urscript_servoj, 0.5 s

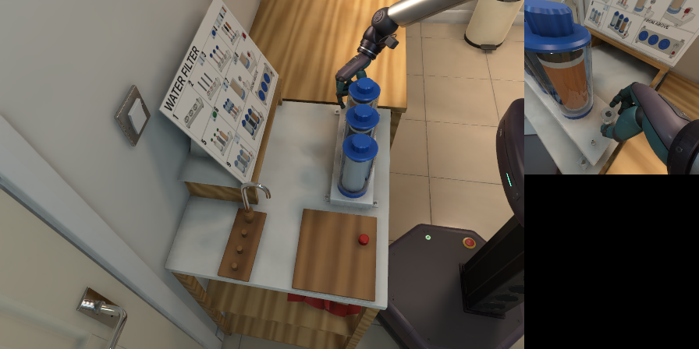R joints 78 80 45 74 -4 52 -70, 454 -280 63, -17 43 -89, 92 39 1, 25, tips 15 19 125, 15 75 126, 6 43 74, -9 39 65, -21 39 59. Torso joints 799. Base. Camera 484 547 868, 19 -54 -82, -98 -20 -9
servoj([1.3677, 1.3902, 0.7827, 1.2956, -0.0697, 0.9158, -1.2170])
rq_move(188)
set_thumb([0.015, 0.019, 0.125])
set_index([0.015, 0.075, 0.126])
set_middle([0.006, 0.043, 0.074])
set_ring([-0.009, 0.039, 0.065])
set_little([-0.021, 0.039, 0.059])
set_torso([0.799])
set_base([0.000, 0.000, 0.0000])

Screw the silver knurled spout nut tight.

servoj([0.9556, 1.5377, 0.7489, 0.7506, -0.3623, 1.6822, -1.7540])
rq_move(211)
set_thumb([0.015, 0.025, 0.125])
set_index([0.015, 0.069, 0.126])
set_ring([-0.010, 0.040, 0.066])
set_little([-0.021, 0.039, 0.060])
set_base([0.000, 0.000, 0.0001])
